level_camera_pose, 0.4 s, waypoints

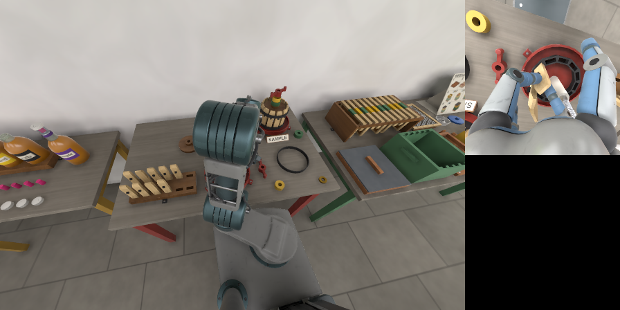R 44 603 390, -4 99 -11, -94 0 34, 9, tips 0 -15 156, 97 0 156, 0 14 157, -98 0 156. Base. Head -12 54. Camera 760, 0 81 59, 100 0 0
R511651348496599489406500534009t500500500i500500500m500500500r500500500 B500500500 E500500

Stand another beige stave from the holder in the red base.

R510645346496599489406500534020t500495500i511500494m500506500r489500493
